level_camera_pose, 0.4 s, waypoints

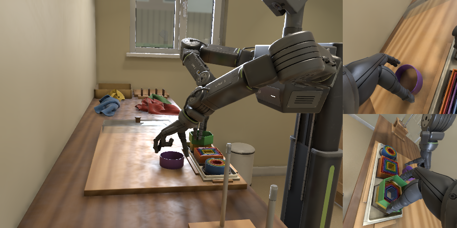R 120 301 1008, 0 100 -1, -37 -1 -93, 76, tips 12 -5 105, 20 85 106, 5 84 107, -9 36 47, -18 35 43. L 14 326 875, 0 100 0, 93 0 -36, 81, tips 12 10 103, 20 -89 104, 5 -89 105, -8 -34 55, -18 -33 50. Base. Camera 388, 1 22 97, 100 -4 0
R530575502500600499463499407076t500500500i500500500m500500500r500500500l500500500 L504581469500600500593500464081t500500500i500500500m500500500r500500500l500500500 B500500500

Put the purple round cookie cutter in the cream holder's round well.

R530582502500600500465500406061t501512502i499495501m500497500r500499501l501499501 L504585469499600500594500465070t500491501i500508501m500510500
